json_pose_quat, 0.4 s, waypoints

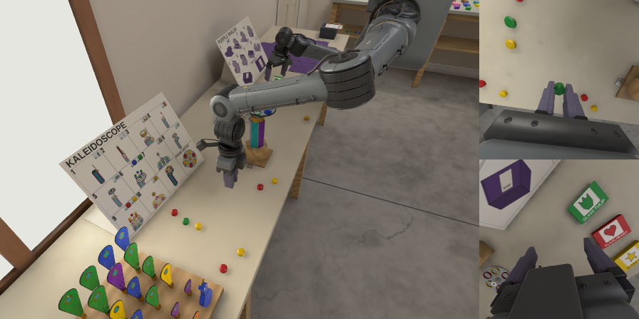R 479 -204 93, 16 -9 -98, -56 -83 -1, 94. L 381 577 107, 1 0 -100, 0 -100 0, 20. Base. Camera 105 1160 778, 29 -68 -67, -92 -38 -1
{"right": {"position": [0.479, -0.204, 0.093], "rotation": [0.022, 0.952, -0.293, 0.089], "gripper": 0.094}, "left": {"position": [0.381, 0.577, 0.107], "rotation": [0.001, -1.000, 0.001, -0.004], "gripper": 0.020}, "base": [0.000, 0.000, 0.000]}

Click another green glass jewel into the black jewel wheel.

{"left": {"position": [0.385, 0.451, 0.186], "rotation": [-0.001, -1.000, 0.002, 0.000], "gripper": 0.000}}
